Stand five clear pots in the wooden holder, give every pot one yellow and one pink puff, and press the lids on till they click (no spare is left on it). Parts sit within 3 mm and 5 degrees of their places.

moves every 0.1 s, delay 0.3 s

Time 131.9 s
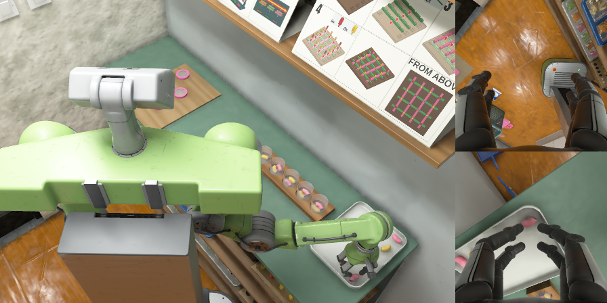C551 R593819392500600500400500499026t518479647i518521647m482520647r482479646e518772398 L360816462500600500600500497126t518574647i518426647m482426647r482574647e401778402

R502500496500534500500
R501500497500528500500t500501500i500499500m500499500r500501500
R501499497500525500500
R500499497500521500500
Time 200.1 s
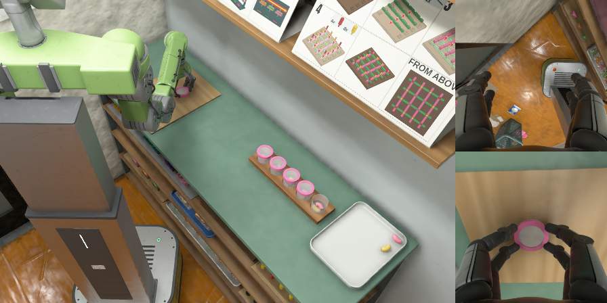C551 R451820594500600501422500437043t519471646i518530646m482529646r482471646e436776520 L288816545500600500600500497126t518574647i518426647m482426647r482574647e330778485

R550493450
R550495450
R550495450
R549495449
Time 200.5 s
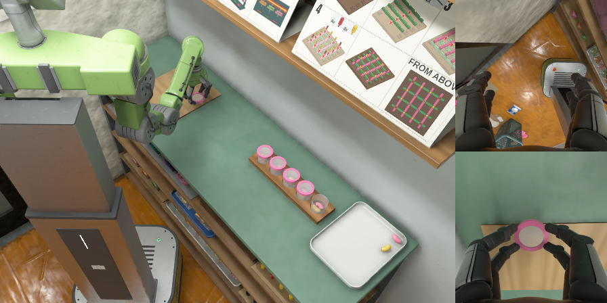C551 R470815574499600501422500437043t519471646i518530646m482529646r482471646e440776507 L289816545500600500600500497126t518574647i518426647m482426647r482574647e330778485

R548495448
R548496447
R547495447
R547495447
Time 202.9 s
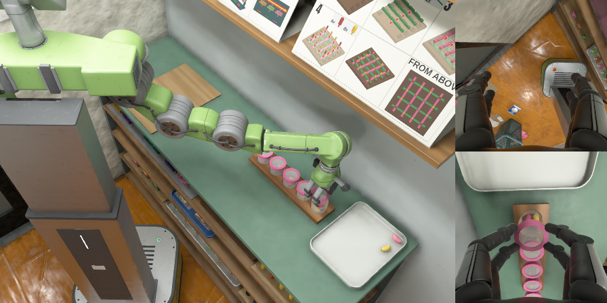C551 R575807453499600501422500437043t519471646i518530646m482529646r482471646e499744468 L289816545500600500600500497126t518574647i518426647m482426647r482574647e330778485

Ri502471490m502472490r502527491
Ri502471490m502472490r502527491
Ri502471490m502472490r502526491
Ri502471490m502472490r502526491
Ri502471490m502472490r502526491
Ri502471490m502472490r502527491
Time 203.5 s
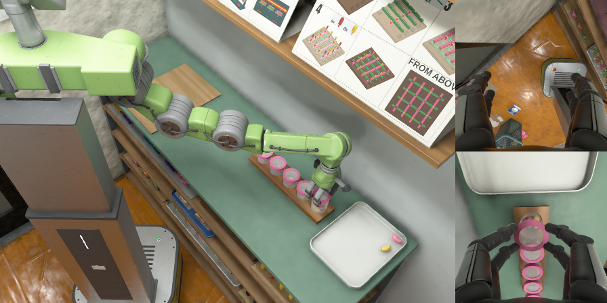C551 R575807453500600500422500437043t519471646i518530646m482529646r482471646e499744468 L289816545500600500600500497126t518574647i518426647m482426647r482574647e330778485

Rt499519494i502471490m502472490r502527491
Ri502471490m502472490r502527490
R498499501i502471490m502472490r502526490 B499499500
R496499503i502471490m502472490r502526491 B498498500
R495500505i502471490m502472490r502526491 B496496500
R494499506i502471490m502472490r502527491 B493494500
R492500508i502471490m502472490r502527491 B491492500
R491500509i502471490m502472490r502527491 B490491500
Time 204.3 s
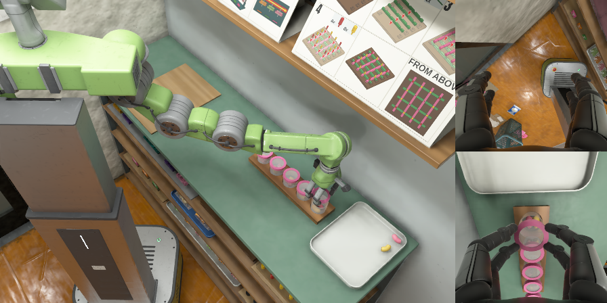C551 R574807453500600500422500437043t519471646i518530646m482529646r482471646e499746468 L289816545500600500600500497126t518574647i518426647m482426647r482574647e331778484

R490499510i502471490m502472490r502526491 B489490500
R490499510i502471490m503472490r503527491 B489491500
R490499510i503471490m503472490r503527491 B490491500
R491499509i503471490m503472490r503527491 B491492500
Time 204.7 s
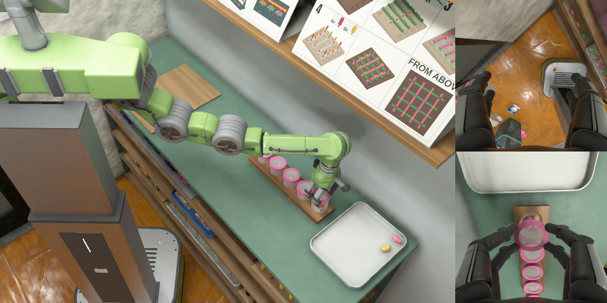C551 R575807453500600500422500437043t519471646i518530646m482529646r482471646e499749466 L293816541500600500600500497126t518574647i518426647m482426647r482574647e334778480

R493498508i503471490m503472490r503527490 B493493500
R495499505i503471490m503472490r503527490 B495496500
R496499503i503471490m503472490r503526491
Ri503471490m503472490r503526491
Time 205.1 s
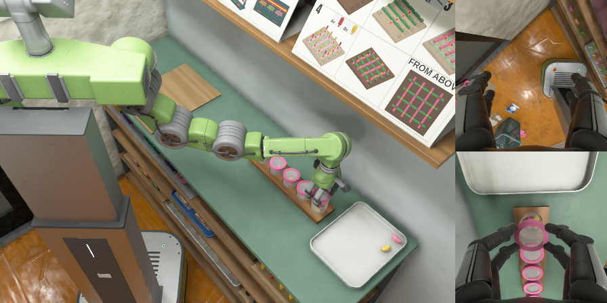C551 R575807452500600500422500437043t519471646i518530646m482529646r482471646e499752464 L296816536500600500600500497126t518574647i518426647m482426647r482574647e337778476

Ri503471490m503472490r503527491
Ri503471490m503472490r503527490
Ri503471490m503472490r503527490
R500500499i503471490m503472490r503527491
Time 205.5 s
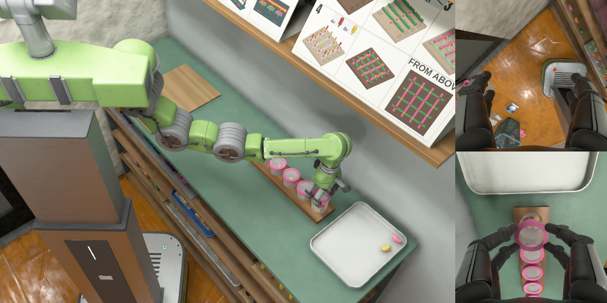C551 R575807452500600500422500437043t519471646i518530646m482529646r482471646e499752464 L297816535500600500600500497126t518574647i518426647m482426647r482574647e338778476

Ri503471490m503472490r503526491
Ri503471490m503472490r503527491
Ri503471490m503472490r503527490
Ri503471490m503472490r503527490
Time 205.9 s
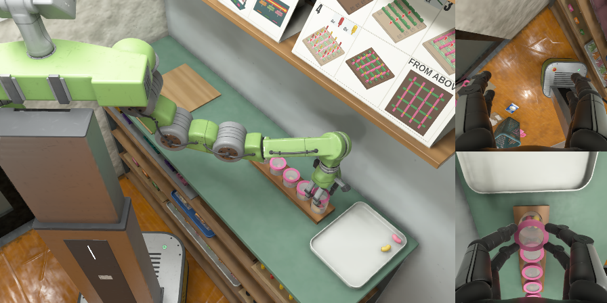C551 R574807453500600500422500437043t519471646i518530646m482529646r482471646e499752464 L297816536500600500600500497126t518574647i518426647m482426647r482574647e338778476

Ri503471490m503472490r503527491
R500500499501500501500i503471490m503472490r503526491
R503505496504500503500i503471490m503472490r503527491
R505509493507500505500i503471490m503472490r503527490
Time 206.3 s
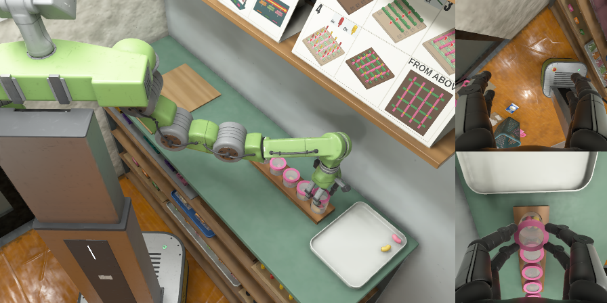C551 R574807453500600500422500437043t519471646i518530646m482529646r482471646e499752464 L297816536500600500600500497126t518574647i518426647m482426647r482574647e338778476

R503511494508500506500i503471490m503472490r503527490
R501509496507500505500i503471490m503472490r503527490
R499506499504500503500i503471490m503472490r503527491
R499504500t498519494i503471490m503472490r503527491
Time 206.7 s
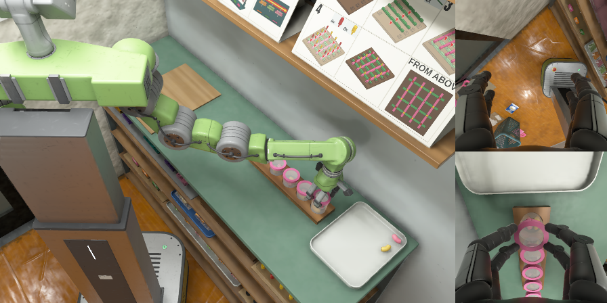C551 R576810451494600507422500437043t519471646i518530646m482529646r482471646e505747460 L297816536500600500600500497126t518574647i518426647m482426647r482574647e338778476

R498504501i504471490m504472490r504527490
R497503501i504471490m504472490r504527490
R496501503t499519494i504471490m504472490r504526491
R497500503500500499500i504471490m504472490r504526491
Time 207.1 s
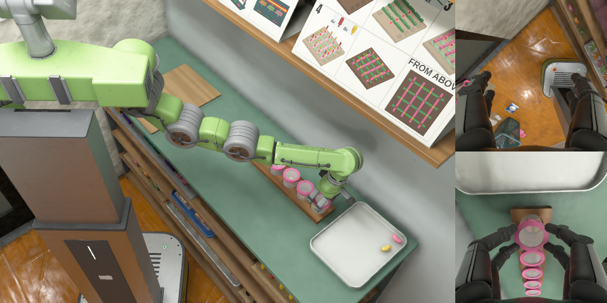C551 R576813451490599512422500437043t518471646i518530646m482529646r482471646e507746459 L297816535500600500600500497126t518574647i518426647m482426647r482574647e338778476

R497500503498500498500i504471490m504472490r504526491
R497501503496500497500i504471490m504472490r504526490
R497502503494500495500i504471490m504472490r504526490
R497502502493500494500i504471490m504472490r504526491
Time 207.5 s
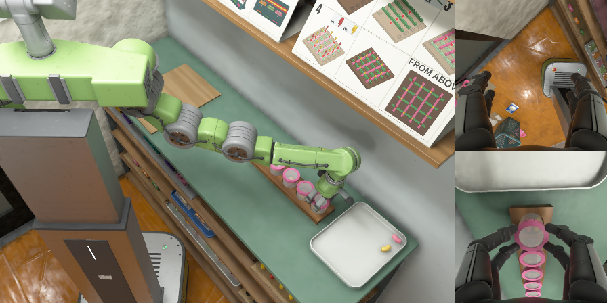C551 R575814452491599512422500437043t518471646i518530646m482529646r482471646e505748460 L297816536500600500600500497126t518574647i518426647m482426647r482574647e338778476

R498502501494500495500i504471490m504472490r504526491
R499503500496500497500i504471490m504472490r504526491
R500505499i504471490m504472490r504526491
R500508499499500500500i504471490m504472490r504526491
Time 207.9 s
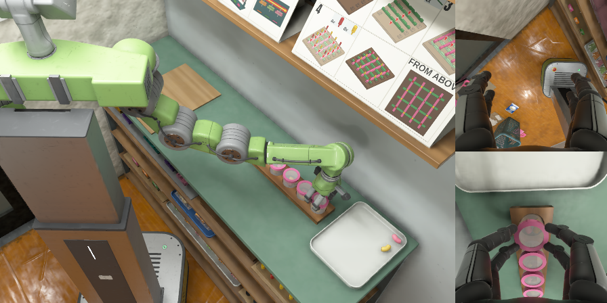C551 R575815453498600503422500437043t518471646i518530646m482529646r482471646e499755463 L297816536500600500600500497126t518574647i518426647m482426647r482574647e338778476

R499510499i504471490m504472490r504526491
R498512499i504471490m504472490r504526491
Ri504471490m504472491r504526491
Ri504471490m504472491r504526491
